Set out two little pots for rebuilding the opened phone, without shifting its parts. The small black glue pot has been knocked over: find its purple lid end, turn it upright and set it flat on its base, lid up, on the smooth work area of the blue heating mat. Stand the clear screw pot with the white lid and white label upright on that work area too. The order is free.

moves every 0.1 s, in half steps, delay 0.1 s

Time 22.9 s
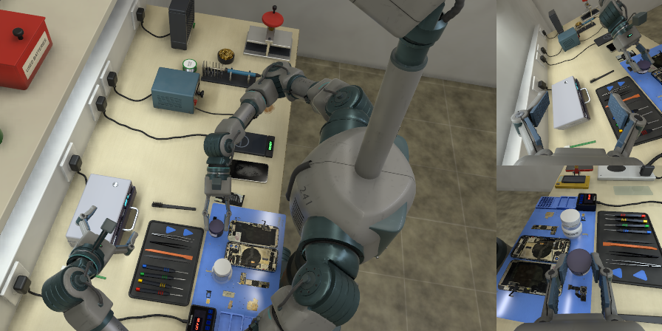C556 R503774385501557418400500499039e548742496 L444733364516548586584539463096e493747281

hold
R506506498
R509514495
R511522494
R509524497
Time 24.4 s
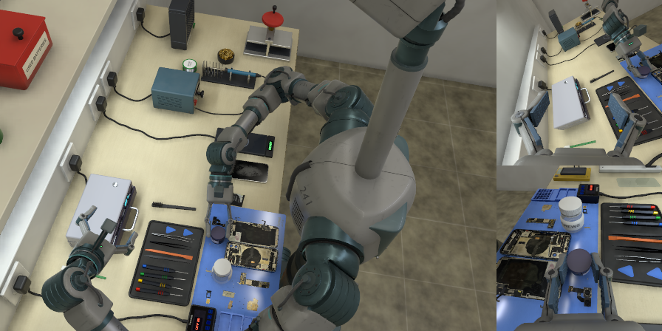C556 R504782384500557418400499499039e550746495 L444733364516548586584539463096e493747281

hold
hold
hold
R501490504
R501480508
R502464518
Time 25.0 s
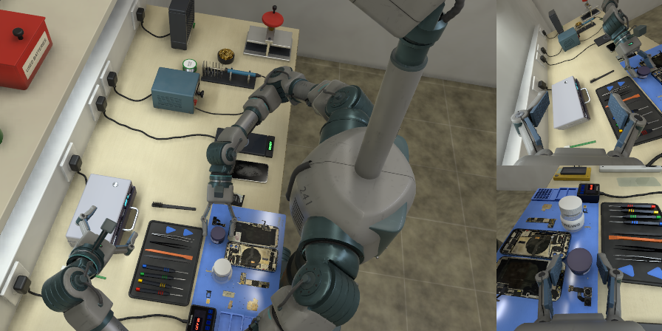C556 R504782385500557418400499499060e550746495 L444733364516548586584539463096e493747281

R502444529
R502426535
R503418537
R503420531500498500500
R501428521
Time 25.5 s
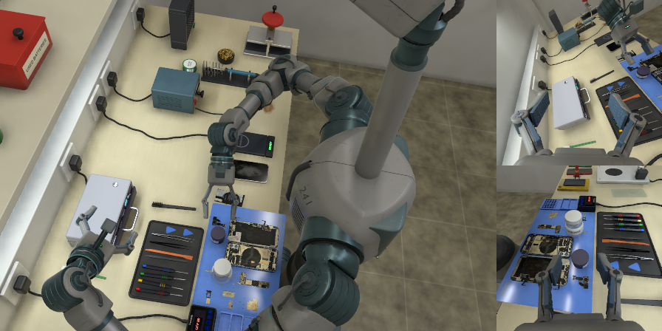C556 R504767392500557418400499500060e552737501 L444733364516548586584539463096e493747281

R502444512
R502462506
R503478501
hold
hold
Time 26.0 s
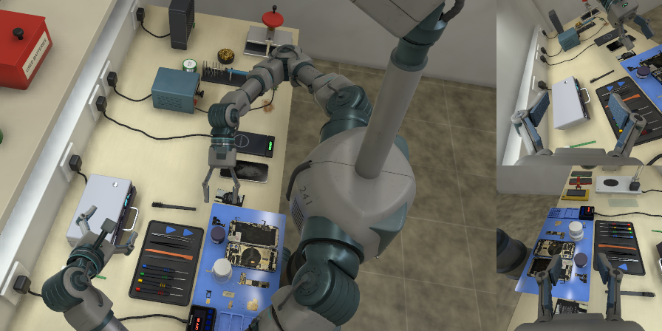C556 R504754395500557418400499499060e552731504 L444733364516548586584539463096e493747281

hold
R502496499
hold
hold
hold
hold
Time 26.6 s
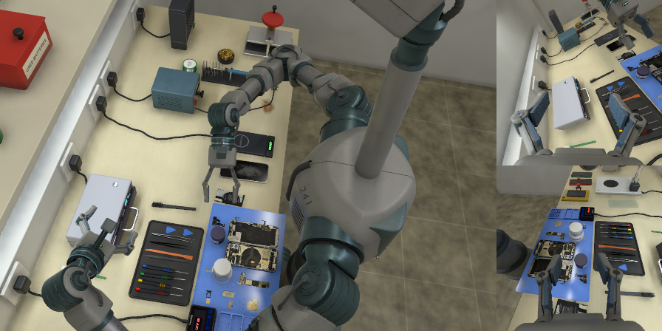C556 R504754395500557418400499499060e552731504 L444733364516548586584539463096e493747281

hold
hold
hold
hold
hold
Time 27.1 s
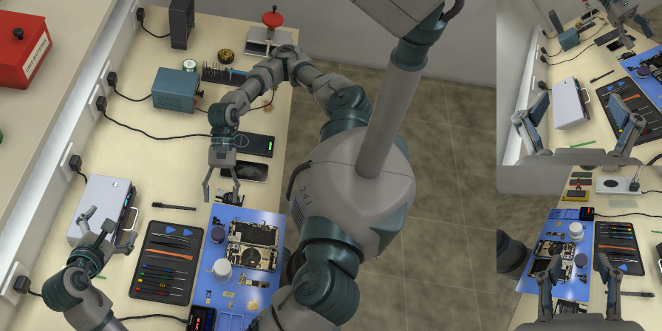C556 R504754395500557418400499499060e552731504 L444733364516548586584539463096e493747281

done
